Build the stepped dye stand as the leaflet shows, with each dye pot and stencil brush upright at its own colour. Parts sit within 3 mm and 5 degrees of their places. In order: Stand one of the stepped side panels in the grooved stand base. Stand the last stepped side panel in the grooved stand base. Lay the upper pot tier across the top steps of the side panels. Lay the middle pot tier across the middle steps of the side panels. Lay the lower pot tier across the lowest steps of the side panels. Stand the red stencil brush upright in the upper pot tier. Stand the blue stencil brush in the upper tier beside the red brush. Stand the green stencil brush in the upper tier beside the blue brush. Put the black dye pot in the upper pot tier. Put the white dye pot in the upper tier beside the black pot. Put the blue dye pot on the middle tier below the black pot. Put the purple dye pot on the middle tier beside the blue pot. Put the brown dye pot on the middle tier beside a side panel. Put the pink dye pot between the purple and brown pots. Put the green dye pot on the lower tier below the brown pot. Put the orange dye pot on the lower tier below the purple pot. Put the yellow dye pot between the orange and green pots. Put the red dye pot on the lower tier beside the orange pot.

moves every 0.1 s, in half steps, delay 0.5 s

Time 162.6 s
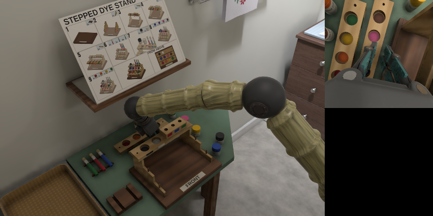C539 R485732481529592524565500424022e564629414

R503500497500500500500
hold
R500500497500500500486
hold
hold
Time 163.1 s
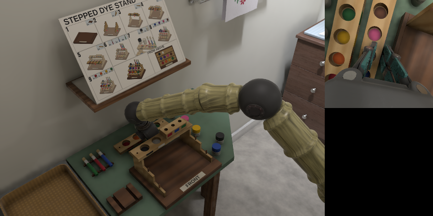C539 R485737481528593524565500424016e563630415

R500500500
hold
hold
hold
hold
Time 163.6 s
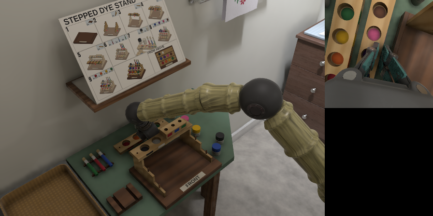C539 R485737480529593524565500424011e563630414

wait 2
R500486500
R498470501
R496460501506498501500
R490462500511498501500
R483460495518496503500
R481456492521494504500
R487444484519494505500
R494434477514496504500
R502420468508498501500
